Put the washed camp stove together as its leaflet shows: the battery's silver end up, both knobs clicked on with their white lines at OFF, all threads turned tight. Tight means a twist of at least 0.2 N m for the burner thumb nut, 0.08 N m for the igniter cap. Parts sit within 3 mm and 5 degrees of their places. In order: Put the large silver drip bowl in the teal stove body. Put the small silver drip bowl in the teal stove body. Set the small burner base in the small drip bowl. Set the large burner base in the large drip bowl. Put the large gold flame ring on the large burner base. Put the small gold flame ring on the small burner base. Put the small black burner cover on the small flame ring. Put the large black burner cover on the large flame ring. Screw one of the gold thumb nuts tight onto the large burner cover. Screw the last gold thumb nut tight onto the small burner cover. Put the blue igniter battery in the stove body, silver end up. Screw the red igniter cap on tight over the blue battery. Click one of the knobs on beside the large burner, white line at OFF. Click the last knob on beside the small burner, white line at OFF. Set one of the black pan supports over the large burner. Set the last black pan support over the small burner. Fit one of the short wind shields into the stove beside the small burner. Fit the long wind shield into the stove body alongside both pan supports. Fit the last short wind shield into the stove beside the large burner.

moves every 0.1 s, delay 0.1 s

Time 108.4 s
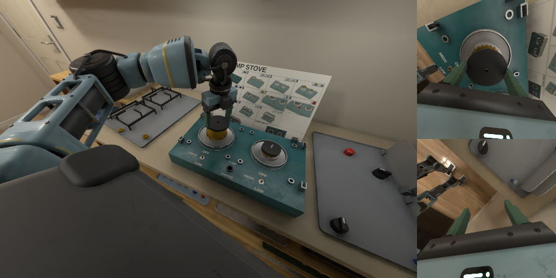C547 R607569242500600500589500546077e630540172 L508587352500600500583500556081e433539337 E534546

hold
L499506500
L497511499
L497511499
L499508500
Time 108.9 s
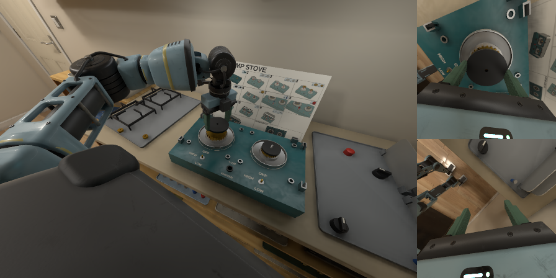C547 R607569242500600500589500546077e630540172 L507589352500600500583500556081e432540337 E534546

L500509500
L501511499
L500510499e499501500
L500507500
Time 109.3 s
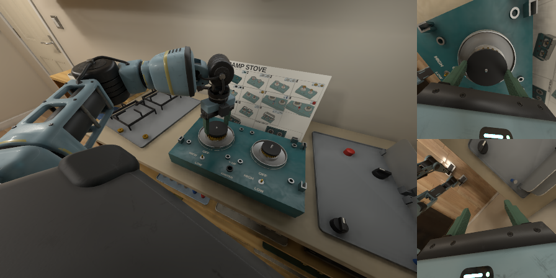C547 R607569242500600500589500546077e630540172 L507594352500600500583500556081e431542337 E534546

L500503500
L500501500
L500501500500500499500
hold
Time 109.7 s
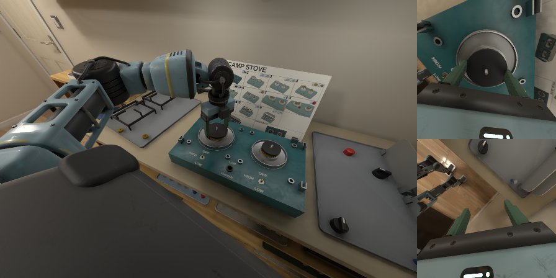C547 R607568242500600500589500546077e630540172 L507596352500600500583500556081e432542337 E534546

L500502500500500499519
hold
hold
hold
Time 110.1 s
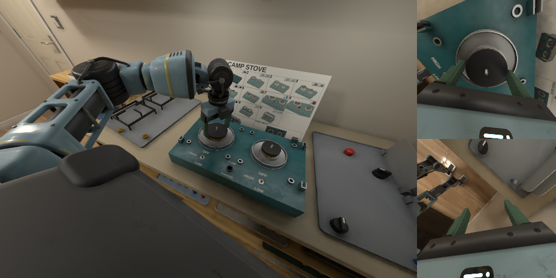C547 R607569242500600500589500546077e630540172 L507596352501600500583500556098e431542337 E534546

hold
hold
L500486500
L499472500500499500460
L493463499500496500460
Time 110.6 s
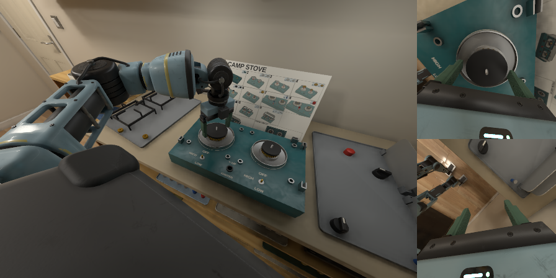C547 R607568242500600500589500546077e630540172 L507594352501600500583499556100e431542337 E534546

L483465497500492501460
L468482495500486500460
L455502493500480500500
L449511493500477500500
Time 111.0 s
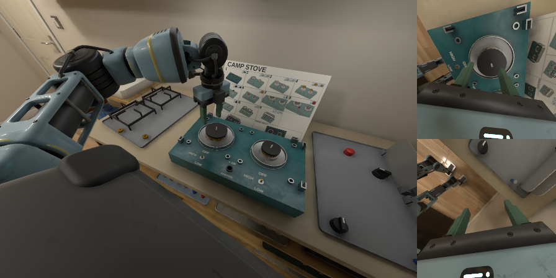C547 R607569242500600500589500546077e630540172 L499581351501600500575499566048e424537335 E534546

L449511493500477500500e452506483
L449511495499477500500e452505479
L448512497499476501500
L448512500500476501500
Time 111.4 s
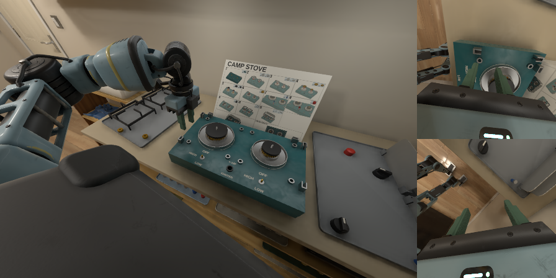C547 R607568242500600500589500546077e630540172 L477586348501600501547499588037e402540327 E534546

L449513502500476501500
L450512505500476500500
L449512507500475500500
L449512510499475500500
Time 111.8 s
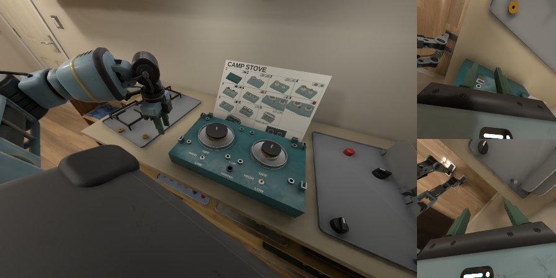C547 R607569242500600500589500546077e630540172 L454591348501600501512499599037e385544315 E534546

L450512513500476500500
L452512515500476501500
L452512517500476501500
L453512519500476500500
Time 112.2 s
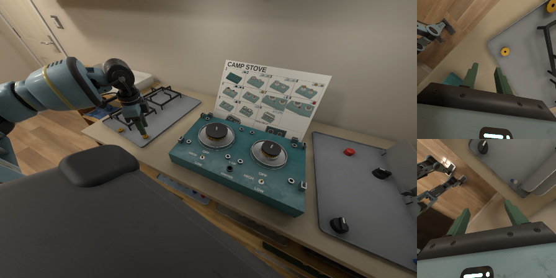C547 R607568242500600500589500546077e630540172 L432597353501600500474500597037e374547302 E534546

L453511521500476500500e491503488
L455511524500477501500e495503493
L456512526500477501500e498502498
L457511527500477500500e501500502
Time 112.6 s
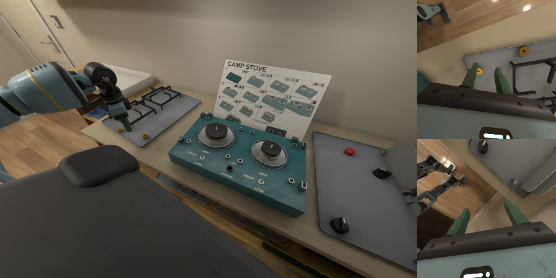C547 R607568241500600500589500546077e630540172 L411602362500600500441500581037e370547296 E534546

L459511526501478500500e503500505
L469511520501483501500e504500506
L480510513500489501500e505500506
L491506507e503500503
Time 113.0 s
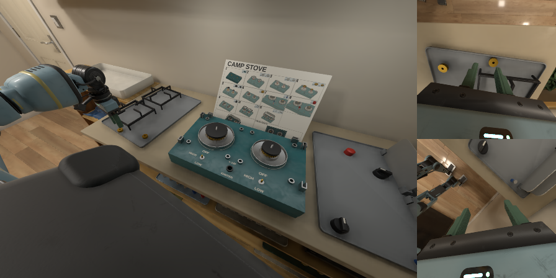C547 R607568241500600500589500546077e630540172 L393607372501600500419501558037e371547298 E534546

L498502502e501500500
Le500500499
hold
hold
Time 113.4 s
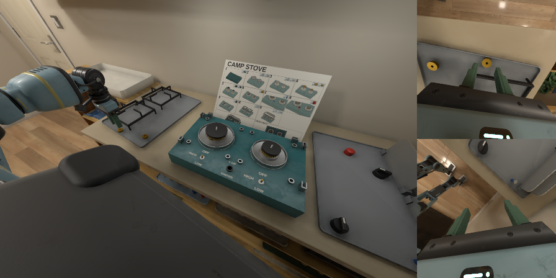C547 R607568242500600500589500546077e630540172 L391608374500600500416500555037e372547299 E534546

L500507500
L499515499
L499518499500499501500
L500517500
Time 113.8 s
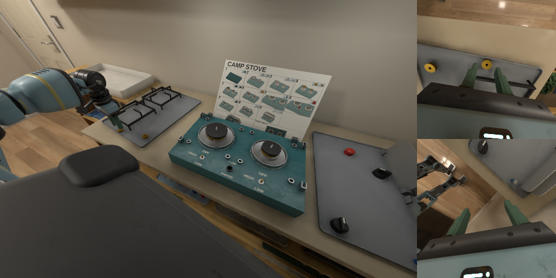C547 R607568242500600500589500546077e630540172 L391612374500600500416500555037e372548300 E534546

L500514500501500500500
L500510499
L500505499
hold
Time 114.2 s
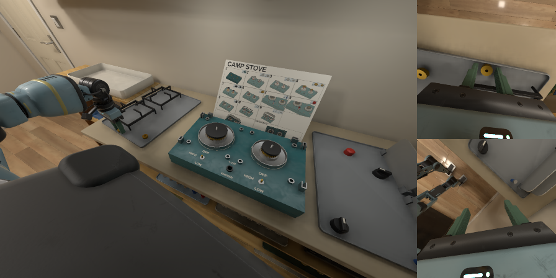C547 R607568242500600500589500546077e630540172 L391618374500600501416499554037e372548300 E534546

hold
L500500500500500500475
hold
hold
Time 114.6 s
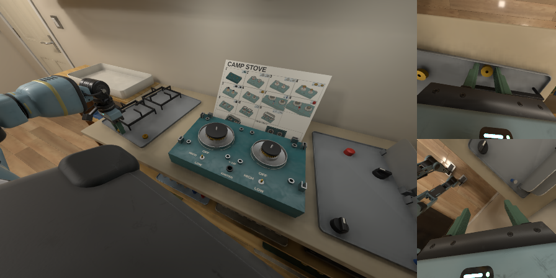C547 R607568242500600500589500546077e630540172 L391618374500600501416499554026e372548300 E534546

hold
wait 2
L500491500
L501482500500499500500
L509473498500496500500
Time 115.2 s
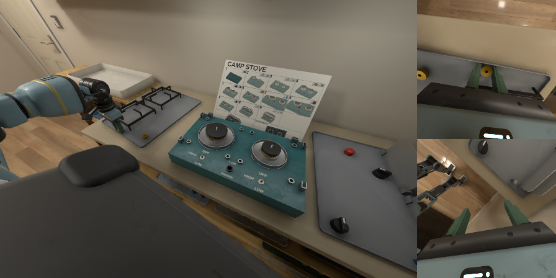C547 R607568242500600500589500546077e630540172 L391617373500600501416499554024e372548300 E534546

L521468496500491500500
L536474494499484500500
L548484491499479500500
L553489490500476500500
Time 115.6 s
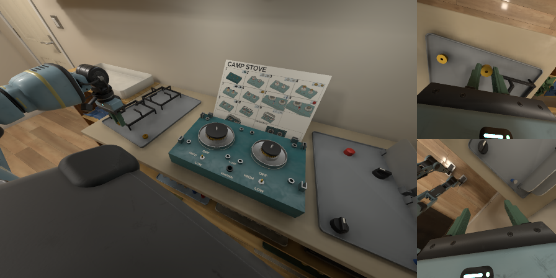C547 R607568242500600500589500546077e630540172 L400605372500600501409499542024e372547300 E534546

L553490489500475500500
L553491489500476499500
L554491489500476499500
L554490489499475500500e518495523
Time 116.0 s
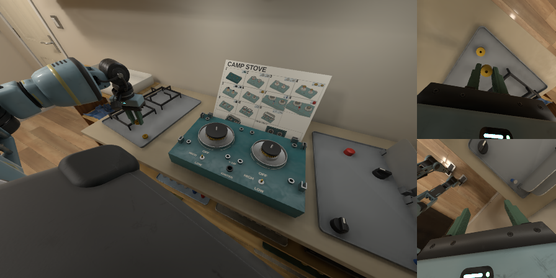C547 R607568242500600500589500546077e630540172 L423600368500600501400499507024e377547306 E534546

L554490489499475500500e523493524
L553489490500475500500e524492523
L552491489500475500500
L553490489500475499500
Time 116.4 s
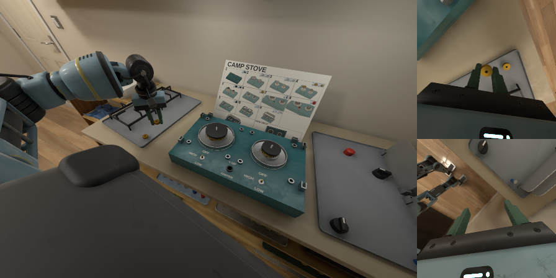C547 R607569242500600500589500546077e630540172 L447596363499600500405499469024e386544316 E534546

L553491490500476499500
L554491490500476500500
L554490490500475500500
L553490489500475500500
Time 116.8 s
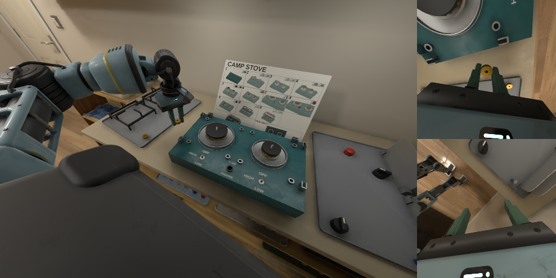C547 R607568242500600500589500546077e630540172 L471592359500600500422500437024e401542327 E534546

L553490489500475500500e544489516
L552490490501476499500e545488513
L551491490501477499500e544491510
L540496492500481500500e537496507
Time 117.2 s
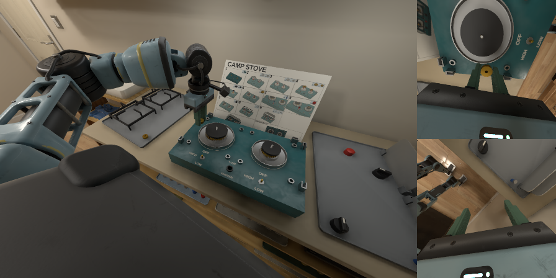C547 R607568242500600500589500546077e630540172 L494587355500600500451500413024e420538334 E534546

L527500495500487500500e526498504
L512501498500494499500e510498501
L503499499500498499500e502499500
hold
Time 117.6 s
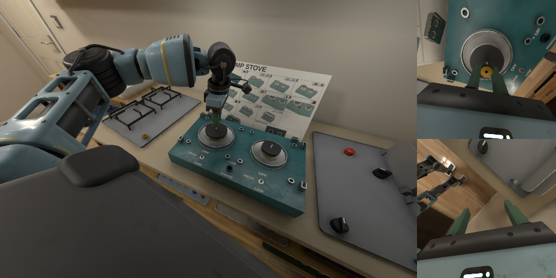C547 R607568242500600500589500546077e630540172 L507586352500600500470500405024e432536336 E534546

L500501500
hold
hold
hold
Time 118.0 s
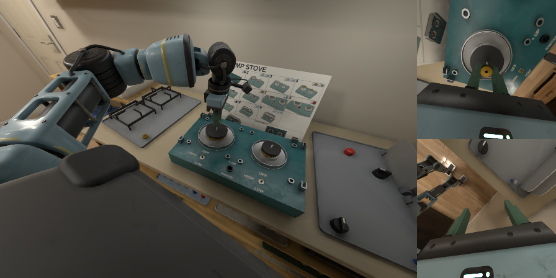C547 R607568242500600500589500546077e630540172 L507586352500600500470500405024e432536336 E534546

L500507499
L500513499
L499512499
L500508500
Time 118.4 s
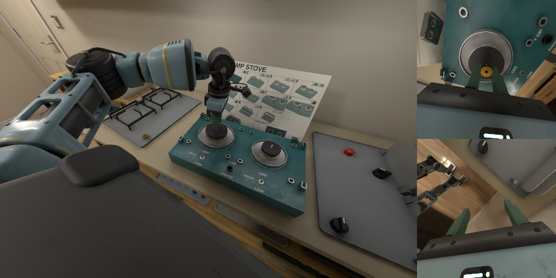C547 R607568242500600500589500546077e630540172 L507590352500600500470500405024e432537336 E534546

L500507500
L500507500
L500504500
hold
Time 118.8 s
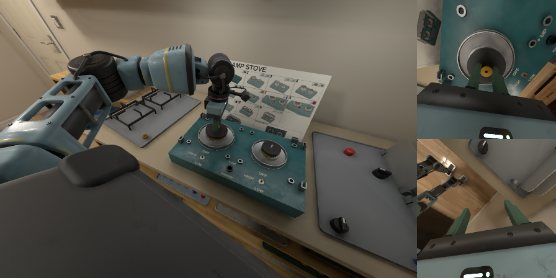C547 R607568242500600500589500546077e630540172 L507593352500600500470500405024e431539337 E534546

hold
L500501500500524500500
L500501500500548500500
L500501500500556500500
L500501500500558500500e500500500
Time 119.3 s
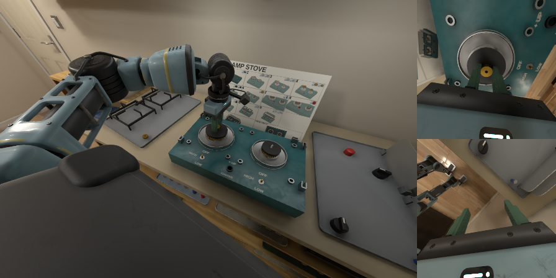C547 R607568242500600500589500546077e630540172 L507593352500600500439500421024e432540337 E534546

L500501500500558500500
L500501500500557500500
L500501500500557500500
L500501500500557500500e500500500
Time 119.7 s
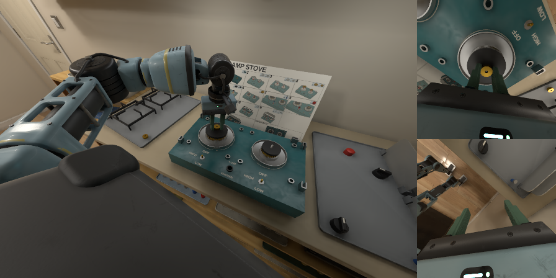C547 R607568242500600500589500546077e630540172 L507593352500600500400500496024e432540337 E534546

L500501500500558500500
L500501500500557500500
L501501500500557500500
L501501500500558500500
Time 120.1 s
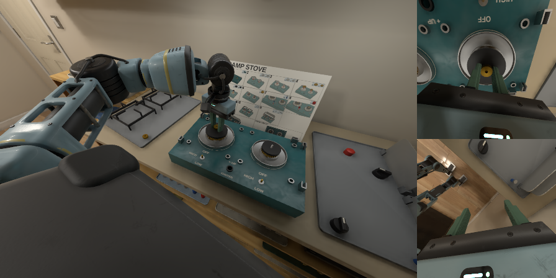C547 R607568242500600500589500546077e630540172 L507593352500600500432500573024e431541337 E534546

L501501500499557500500e500500500
L501501500500557500500
L501501500500557500500
L501501500499557500500
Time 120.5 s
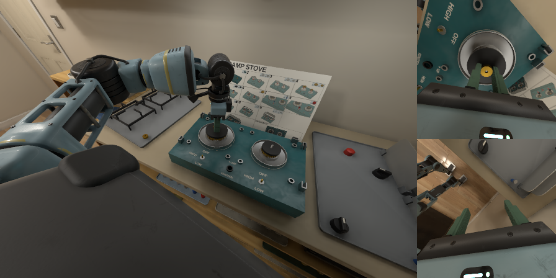C547 R607568242500600500589500546077e630540172 L507593352500600501513499599024e431542337 E534546

L501501500500558500500e500500500
L501501500500557500500
L501501499499557500500
L501501499500558500500
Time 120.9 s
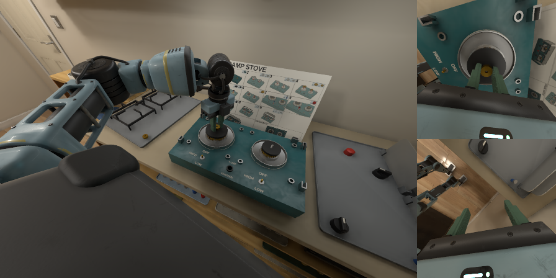C547 R607568242500600500589500546077e630540172 L507593352500600500584499555024e431542337 E534546

L501501499500558500500e500500500
L500501499499557500500
L500501499500557500500
L500501499500557500500
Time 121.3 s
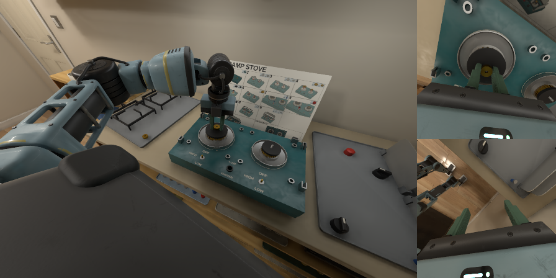C547 R607568242500600500589500546077e630540172 L507593352501600500596499471024e431543337 E534546

L500501499500558500500e501500500
L500501499500554501500
L500501500500533501500
hold
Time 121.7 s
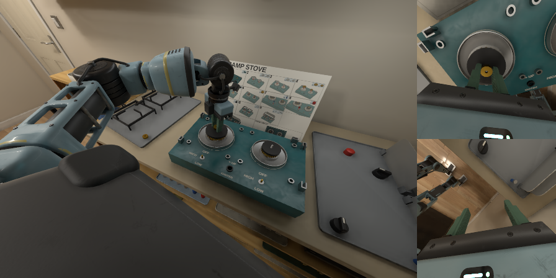C547 R607568242500600500589500546077e630540172 L507593352501600500542500409024e431543337 E534546

L500501500500501500500
L500501500500500500500
hold
L500501500500500500510
hold
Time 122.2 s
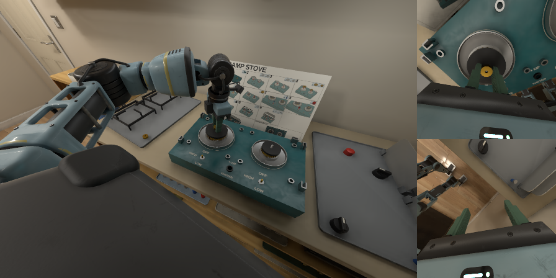C547 R607569242500600500589500546077e630540172 L507593352500600500532500405024e432543337 E534546

hold
hold
L500500500500496500500
L500500500500476500500
